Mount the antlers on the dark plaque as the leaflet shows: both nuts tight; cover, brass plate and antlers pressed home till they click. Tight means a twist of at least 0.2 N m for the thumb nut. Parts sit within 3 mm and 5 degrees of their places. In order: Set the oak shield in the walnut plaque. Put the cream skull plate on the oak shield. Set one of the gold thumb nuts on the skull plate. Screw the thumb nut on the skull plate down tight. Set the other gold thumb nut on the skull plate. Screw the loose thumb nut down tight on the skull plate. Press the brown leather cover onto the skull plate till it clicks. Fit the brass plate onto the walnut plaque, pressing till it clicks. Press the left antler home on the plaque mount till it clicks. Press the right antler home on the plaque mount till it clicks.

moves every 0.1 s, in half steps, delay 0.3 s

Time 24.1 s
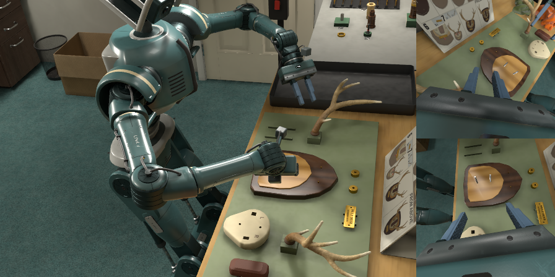C537 R525739522511577562599496487088e448691466 L558727593524569431404504471030e517696700

R466528475492442497500e527500510
R466528472494442498500e527498510
R467528471491442498500
R467530471491442498500
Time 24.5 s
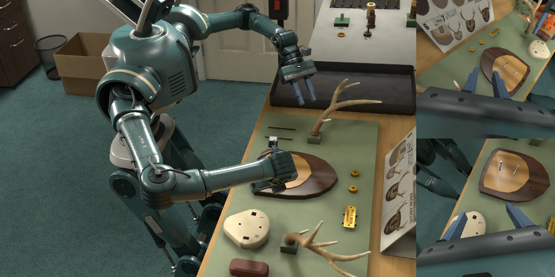C537 R517746517486581558595495530088e453693468 L558727593524569431404504471030e517696700

R469528472492442497500
R470528470492442497500
R471528471492444497500
R476528475494452498500
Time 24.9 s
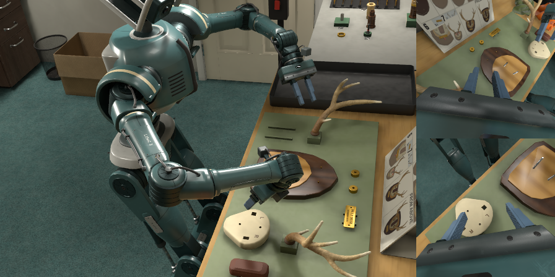C537 R510752511466584543574496567088e458693470 L558727593524569431404504471030e517696700

R478530479496460499500
R488536486496474499500
R495538494497488500500
R498524499
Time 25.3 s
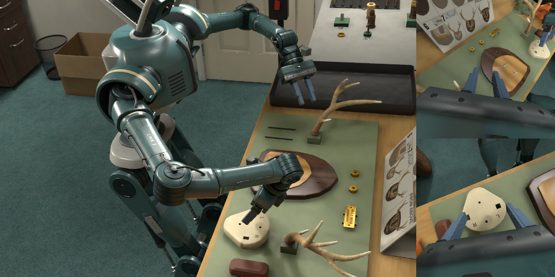C537 R504758505454586522542499591088e460695471 L558727593524569431404504471030e517696700

R500508500
hold
hold
hold
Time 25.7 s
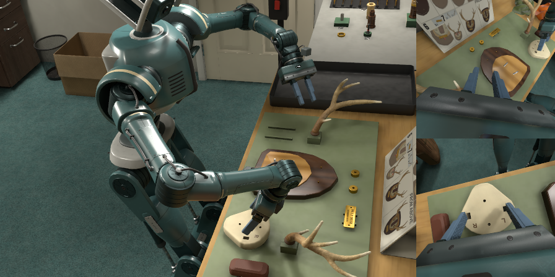C537 R502765503451586515530500595088e461697472 L558727593524569431404504471030e517696700

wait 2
R500502500
R498508499
R497512500
R497512500
R498512499
R498512499
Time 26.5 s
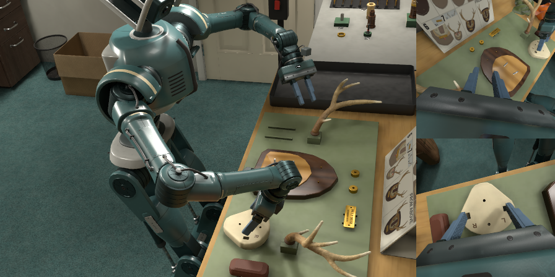C537 R502765503452586515530500595088e461697472 L558727593524569431404504471030e517696700

R500512500
R502512501
R502510501
R500500500
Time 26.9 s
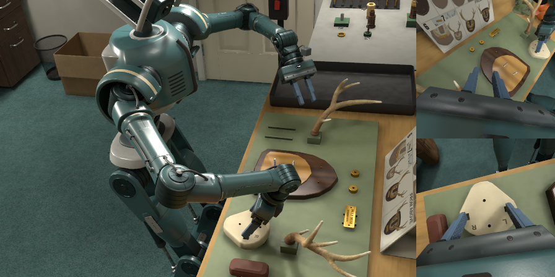C537 R501768503452586515530500595088e461698472 L558727593524569431404504471030e517696700

hold
hold
hold
hold
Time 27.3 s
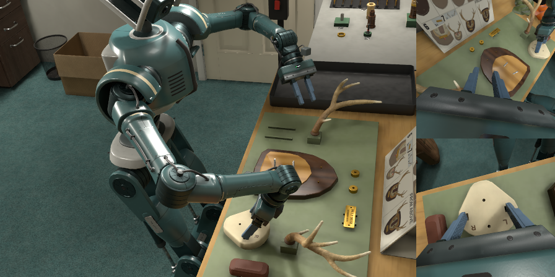C537 R501769503451586514530501595088e461699473 L558726593524569431404504471030e517696700

hold
R500500500500500500497
hold
R502500501500500500497
hold
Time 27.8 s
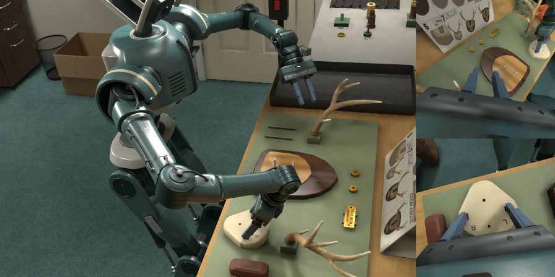C537 R501769503452586515530500595087e461699472 L558727593524569431404504471030e517696700

hold
R500504500
R500510500
R499514502500500500496
R499516502500500500509
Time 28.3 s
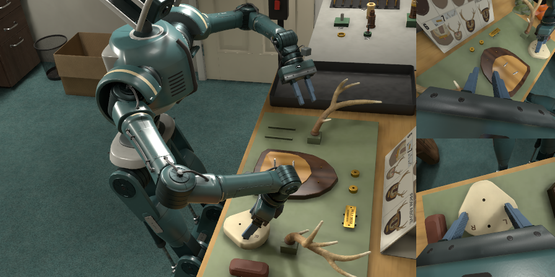C537 R502769503452586515530501595083e461699472 L558726592524569431404504471030e517696700

R499514502
hold
hold
hold
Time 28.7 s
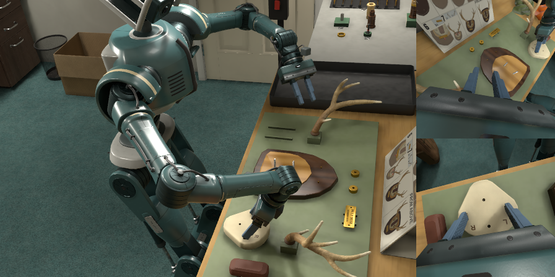C537 R502769503451586515530501595084e461699473 L558726593524569431404504471030e517696700

R500512500
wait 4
R500508500500502500490
R500502500
R500484500
R500466503499504502500
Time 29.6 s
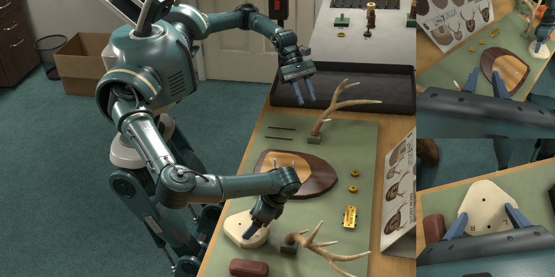C537 R501770503451586515530500595084e461699473 L558726593524569431404504471030e517696700

R504458508499514502500
R509462514500526500500
R513470517500534500500
R513480520500536500500
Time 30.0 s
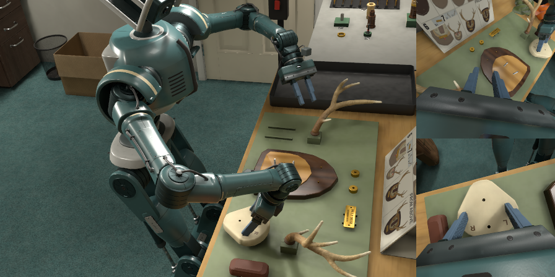C537 R502765504451586516532501595083e461698472 L558726593524569431404504471030e517696700

R515484521500536500500
R512486521500538500500
R512486521500538500500
R512488521500536500500
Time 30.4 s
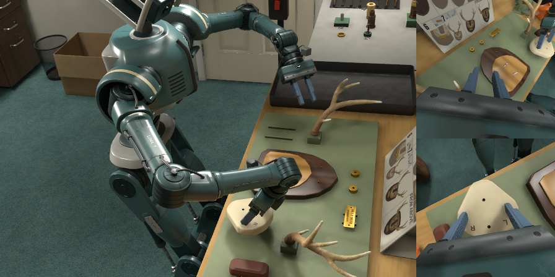C537 R504760507456586526552501586083e459696471 L558726592524569431404504471030e517696700

R513486522500536500500
R513486520500536500500
R513486520500536500500
R512486521500538500500
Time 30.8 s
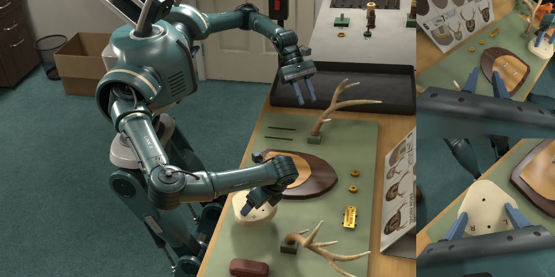C537 R507757512466586538575501566083e456696470 L558726593524569431404504471030e517696700

R512486521501538498500
R512486521501536498500
R512486521500536500500
R513486522500536500500e488488493
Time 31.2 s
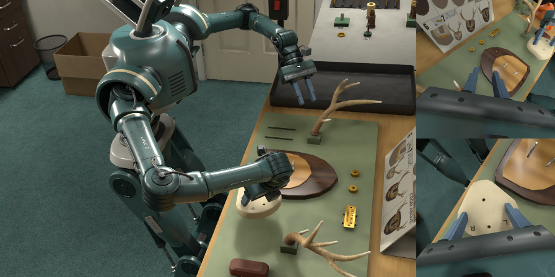C537 R510754516478586545591501542083e453695468 L558727593524569431404504471030e517696700

R513486522500536500500
R512486521500538500500
R511486523500538500500
R511486523502536501500
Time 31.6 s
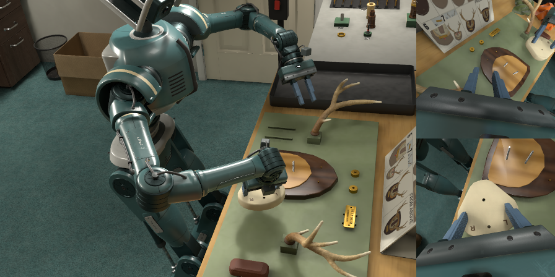C537 R513752521491587549599501517083e449694467 L558727593524569431404504471030e517696700

R513486522500536500500
R513486522500536500500
R512488524500538500500
R512490524500538500500
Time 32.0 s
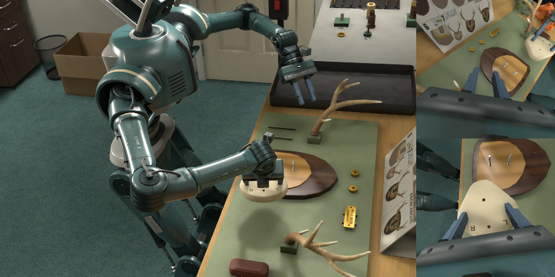C537 R515749526504587550599501489083e447693466 L558727593524569431404504471030e517696700

R512492524501536498500
R512494524501536498500
R512496524500538500500
R514498525500538500500
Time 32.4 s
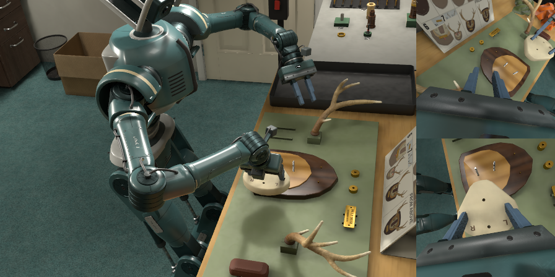C537 R518747531518587546593501462083e446692465 L558727593524569431404504471030e517696700

R515498526500538500500
R514500528500536500500
R514500528500536500500e530502510
R514500525500538500500
